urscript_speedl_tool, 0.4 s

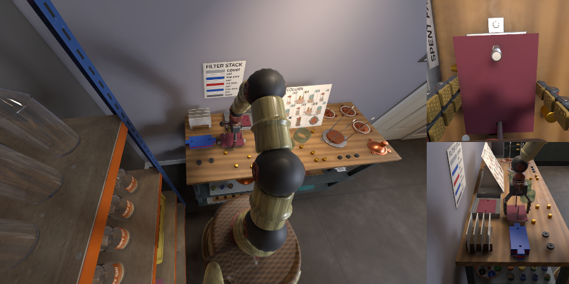R 132 888 617, 0 100 -1, 13 -1 -99, 111. Base. Camera 925, 0 83 55, 100 0 0

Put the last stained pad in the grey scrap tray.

speedl(in_tool([0.001, 0.002, -0.086, 0.00, 0.00, 0.00]), a=5)
rq_move(47)
set_base([0.000, 0.000, 0.000])
